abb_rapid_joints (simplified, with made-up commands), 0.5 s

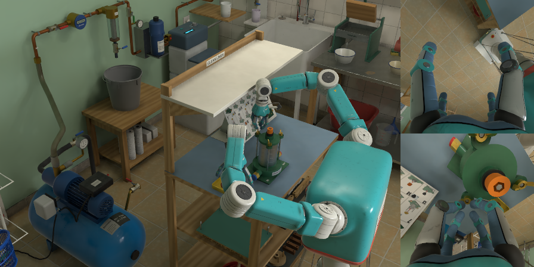R joints 118 68 -113 85 -60 78 133, 521 -340 241, 4 0 -100, 22 97 1, 15, tips 0 -14 122, 16 0 123, 0 15 123, -16 0 123. L joints 105 59 -67 102 -66 102 -20, 417 179 312, 0 0 -100, 0 -100 0, 126, tips 0 73 123, 73 0 123, 0 -73 123, -73 0 123. Torso joints 397. Base. Camera -156 1532 1486, 39 -74 -55, -88 -47 0
T_ROB_R: MoveAbsJ [118.3,68.0,-113.4,84.7,-59.9,78.2,132.9], v10, fine, tool0;
T_ROB_R: g_MoveTo 15.5;
T_ROB_R: Set_thumb [0.0,-14.2,122.0];
T_ROB_R: Set_index [15.6,0.0,122.8];
T_ROB_R: Set_middle [0.0,14.7,122.5];
T_ROB_R: Set_ring [-15.9,0.0,123.2];
T_ROB_L: MoveAbsJ [105.2,59.0,-67.5,102.0,-65.6,101.7,-20.4], v10, fine, tool0;
T_ROB_L: g_MoveTo 126.1;
T_ROB_L: Set_thumb [0.0,72.7,123.1];
T_ROB_L: Set_index [72.8,0.0,123.1];
T_ROB_L: Set_middle [0.0,-72.8,123.1];
T_ROB_L: Set_ring [-72.8,0.0,123.1];
Set_torso [397.1];
Set_base [0.0,0.0,0.0];

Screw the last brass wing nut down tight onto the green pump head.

T_ROB_R: MoveAbsJ [112.7,69.3,-104.5,85.2,-64.6,81.7,77.0], v80, fine, tool0;
T_ROB_R: g_MoveTo 18.2;
T_ROB_R: Set_thumb [0.0,-15.7,123.1];
T_ROB_R: Set_index [16.5,0.0,122.9];
T_ROB_R: Set_middle [0.0,15.9,122.6];
T_ROB_R: Set_ring [-16.2,0.0,123.2];
Set_base [-0.2,-0.1,0.0];
